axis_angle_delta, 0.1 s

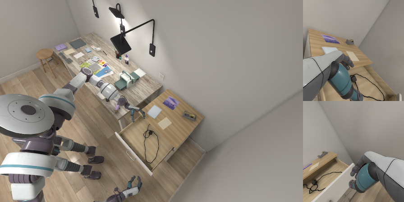R 626 -196 792, 17 82 -55, 98 -20 1, 14, tips 21 41 153, 30 75 155, 6 75 155. L 617 346 855, 32 -82 -48, -92 -38 4, 95, tips 21 0 154, 30 -116 155, 6 -115 155. Camera 681 -316 2176, 4 56 -83, 100 0 6

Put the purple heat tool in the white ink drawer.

right position: 0.0 0.0 0.0; gripper: 1.4; thumb: 0.0 0.0 0.0; index: 0.0 -0.1 0.0; middle: 0.0 0.0 0.0
left position: -0.8 1.1 0.1; rotation: -0.60 -0.24 -0.76 2.0; gripper: 9.4; thumb: 0.0 -0.1 0.0; index: 0.0 0.1 0.0; middle: 0.0 0.0 0.0
